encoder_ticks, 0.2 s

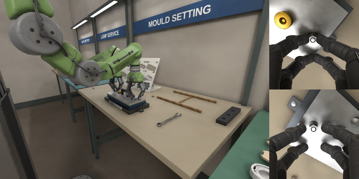R joints -14 -2 36 75 126 141 12, 486 -93 70, 0 0 -100, -62 79 0, 22, tips 18 -19 147, 18 19 146, -18 18 146, -18 -19 146. L joints -10 4 21 88 119 149 71, 483 131 70, -1 0 -100, -54 84 1, 6, tips 19 9 146, 18 -14 145, -18 -5 145, -18 5 145. Torso joints 776. Base. Camera 62 -655 325, 57 77 -29, 80 -60 -3
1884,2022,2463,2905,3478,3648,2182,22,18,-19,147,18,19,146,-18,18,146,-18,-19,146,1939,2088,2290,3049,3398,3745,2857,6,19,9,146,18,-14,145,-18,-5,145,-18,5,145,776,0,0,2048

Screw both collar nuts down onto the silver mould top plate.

1885,2022,2463,2905,3478,3648,2182,23,18,-20,146,18,19,146,-18,19,146,-18,-19,147,1935,2086,2301,3038,3402,3740,2785,0,18,-17,131,18,20,126,-18,28,122,-18,-28,122,776,0,0,2048
